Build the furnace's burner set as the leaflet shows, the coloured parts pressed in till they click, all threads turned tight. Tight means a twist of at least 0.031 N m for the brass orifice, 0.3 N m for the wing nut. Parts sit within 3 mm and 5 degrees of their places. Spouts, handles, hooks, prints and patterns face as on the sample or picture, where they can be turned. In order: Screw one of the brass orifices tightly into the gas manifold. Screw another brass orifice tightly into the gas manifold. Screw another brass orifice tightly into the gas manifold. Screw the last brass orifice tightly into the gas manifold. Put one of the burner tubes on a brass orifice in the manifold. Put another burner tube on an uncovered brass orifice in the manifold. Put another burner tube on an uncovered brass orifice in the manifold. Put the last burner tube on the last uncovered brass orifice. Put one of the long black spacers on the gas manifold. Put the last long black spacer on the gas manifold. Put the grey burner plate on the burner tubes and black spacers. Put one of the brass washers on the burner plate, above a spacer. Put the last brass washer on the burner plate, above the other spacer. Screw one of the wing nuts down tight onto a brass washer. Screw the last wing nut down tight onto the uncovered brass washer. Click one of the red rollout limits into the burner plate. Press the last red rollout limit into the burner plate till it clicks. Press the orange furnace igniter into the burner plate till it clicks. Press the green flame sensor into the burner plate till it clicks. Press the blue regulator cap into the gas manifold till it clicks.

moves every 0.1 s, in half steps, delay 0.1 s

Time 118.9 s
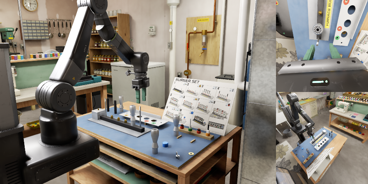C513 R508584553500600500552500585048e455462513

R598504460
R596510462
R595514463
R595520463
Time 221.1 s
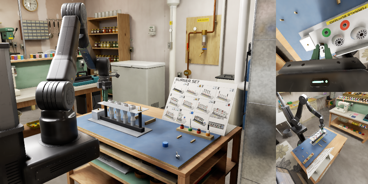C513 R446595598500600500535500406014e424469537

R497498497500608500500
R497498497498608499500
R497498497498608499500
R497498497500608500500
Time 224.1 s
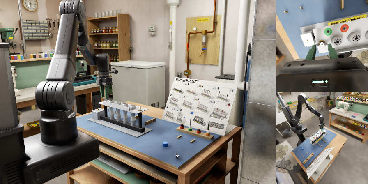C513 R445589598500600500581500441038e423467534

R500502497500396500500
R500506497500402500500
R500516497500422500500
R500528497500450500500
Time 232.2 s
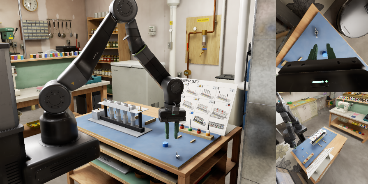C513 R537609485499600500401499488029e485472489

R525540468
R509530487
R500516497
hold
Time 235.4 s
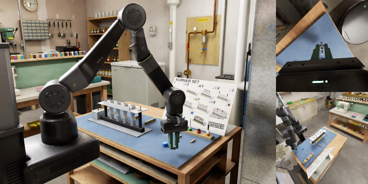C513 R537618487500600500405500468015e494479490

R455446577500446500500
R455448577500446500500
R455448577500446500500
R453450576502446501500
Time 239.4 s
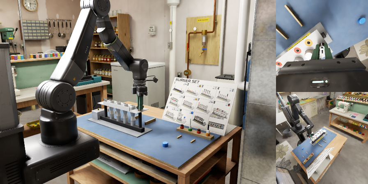C513 R501594551500600500527500404015e454463517

R498500499500604500500
R498500499500608500500
R498500499500608500500
R498500499500600500500
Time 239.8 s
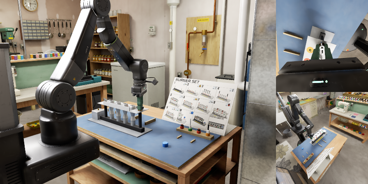C513 R501594551500600500452500412015e454463517

R498500499500562500500
R500500500500522500500
hold
hold
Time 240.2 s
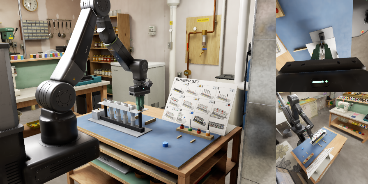C513 R501594551500600500423500437015e454463516

R500500500500500500527
hold
hold
R498500499
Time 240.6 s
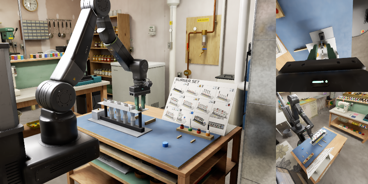C513 R501594551500600500422500437042e454463517

R497496497
R494488495
R494480489500498500500
R501484474500490500500
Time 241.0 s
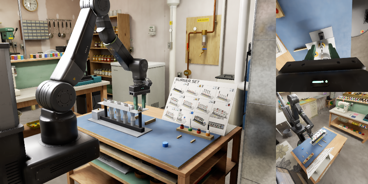C513 R500592550500600500423500436042e453462515

R510494458500480500500
R499500455500478500500
R483500462500478500500
R470498477500476500500
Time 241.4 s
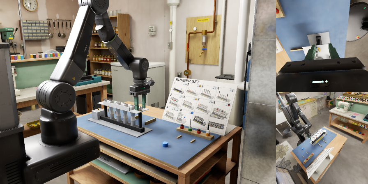C513 R500592543500600500432500427042e453460511

R461498493500476500500
R463500513500478500500
R469500526500478500500
R486500535500476500500
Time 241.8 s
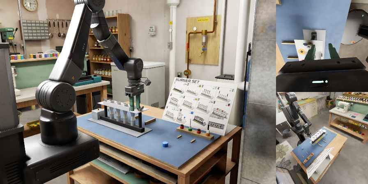C513 R493592544500600500447500415042e448458511

R504500538500476500500
R526500528500476500500
R541498517500476500500
R549500498500478500500
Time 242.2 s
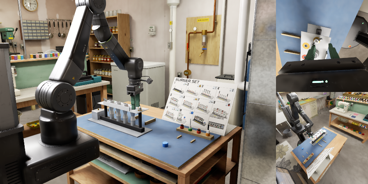C513 R496592549500600500462500408042e449460514

R550500482501478498500
R536500468501478498500
R517498459500478500500
R496498459500478500500
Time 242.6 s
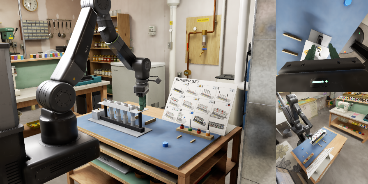C513 R505592544500600500480500402042e455462512

R479498466500478500500
R466498478500476500500
R457500495500476500500
R461500514500478500500
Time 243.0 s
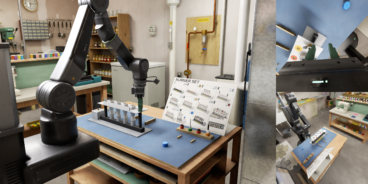C513 R499592540500600500498500400042e452459510

R472500529500478500500
R493500536500476500500
R513500537500476500500
R534498532500478500500
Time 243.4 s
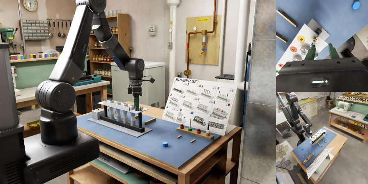C513 R497592547500600500516500401042e451460513

R546500521500478500500
R549500505500476500500
R544500485500476500500
R530498471501478498500
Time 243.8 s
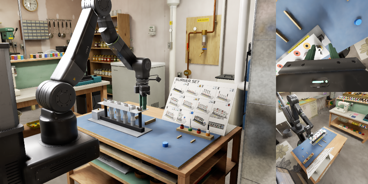C513 R506592549500600499531500405042e455463515

R513498464501478498500
R491498461500478500500
R473498467500478500500
R462500480500478500500
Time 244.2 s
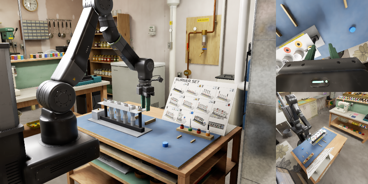C513 R506592541500600500548500412042e456461511

R459500496500476500500
R467500517500476500500
R480500533500476500500
R496500541499476502500
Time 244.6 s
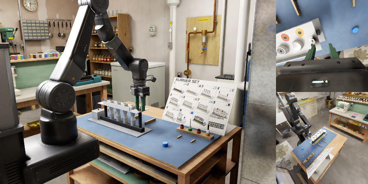C513 R500592544500600500563500422042e453460512

R513498543500480500500
R525498532500488500500
R526500519
R503504505
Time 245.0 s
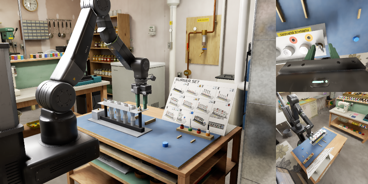C513 R504592551500600500571500429042e455463516

R477506499
R474508496
R489510498
hold
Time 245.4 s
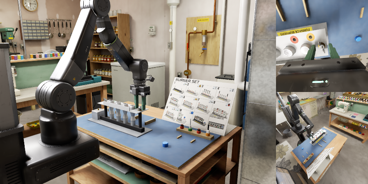C513 R500594551500600500571500429042e454463517

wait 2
R500498497500500500468
hold
R498500499
hold
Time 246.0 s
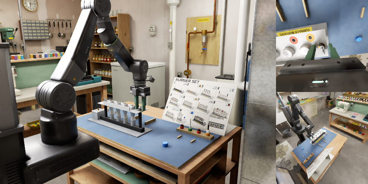C513 R501595551500600500570500429042e454464517

hold
hold
hold
hold
R500498497501506498495
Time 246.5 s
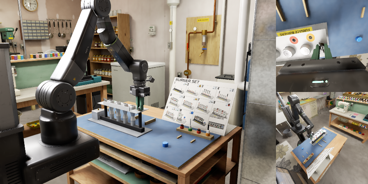C513 R501595551500600500570500429014e454464517

R500498497500546500500
R500498497500588500500
R500498497500606500500
R500498497500608500500
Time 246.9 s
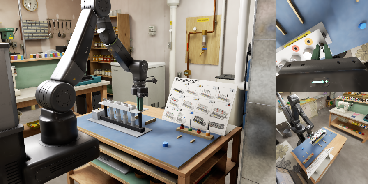C513 R501595551500600500534500406014e454464517

R500498497500608500500
R500498497500610500500
R500498497500610500500
R500498497500612500500
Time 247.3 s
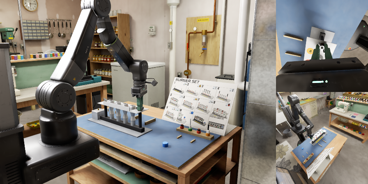C513 R501595551500600500447500415014e454464517

R498498499500612500500
R501498498500606500500
R501498498500570500500
R501498498500530500500
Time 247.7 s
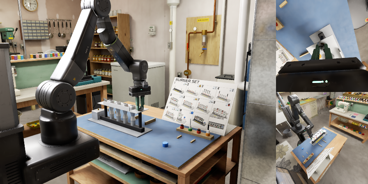C513 R501595551500600500407500463015e454464517

hold
hold
R501498498500510500513
hold
hold
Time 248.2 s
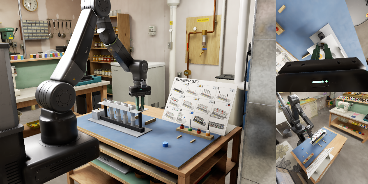C513 R501595551500600500406500467015e454464517

hold
hold
hold
R497490497
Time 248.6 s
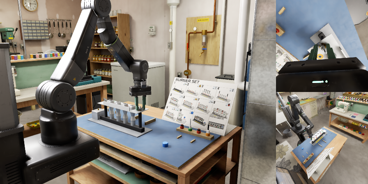C513 R501595551500600500404500471028e454464517

R497472497
R503462500
R513464500
R533474502500498500500
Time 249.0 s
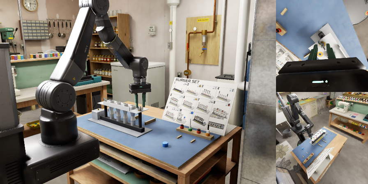C513 R501590551500600500404500471028e452462514

R560484504500496500500
R581498504500496500500
R595510506500496500500
R600520507501494498500
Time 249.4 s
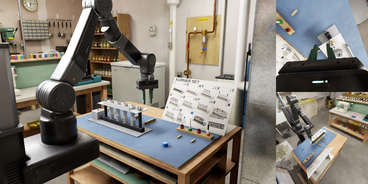C513 R516587552499600500405500468028e461466516

R598526508501494498500
R597532507498494499500
R594536507498494499500
R590544506501496498500
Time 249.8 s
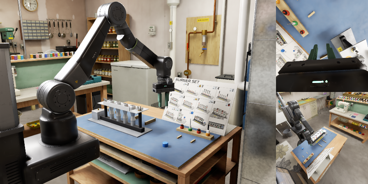C513 R538593554499600499407499464028e476478520

R585552505501496498500
R574560506501496498500
R557566504501496498500
R536560502
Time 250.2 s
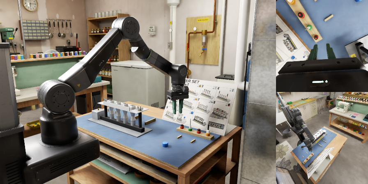C513 R556606555499600500408500461028e489494524

R516546500
R502528501
hold
hold
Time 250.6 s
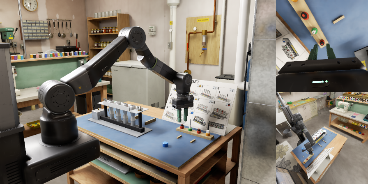C513 R559615556500600500408500461028e492499526

hold
hold
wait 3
R498510499500500500504
R498520499
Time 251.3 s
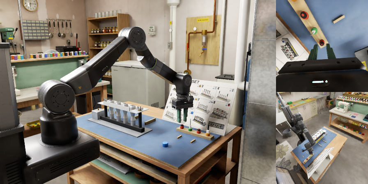C513 R559615556500600501408500461028e492499526

R500528500
R500530500
R498528499
R497520497
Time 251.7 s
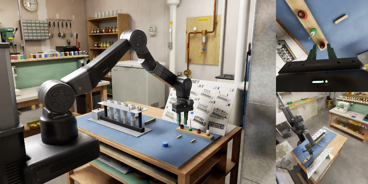C513 R559621556500600500408500461032e494503527

R498510499
hold
hold
hold
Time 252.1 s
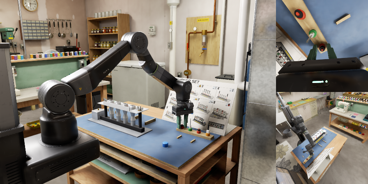C513 R559624555500600500408500461032e495504527

R497498500500500500483
hold
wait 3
R498500499500500500495
R498488499
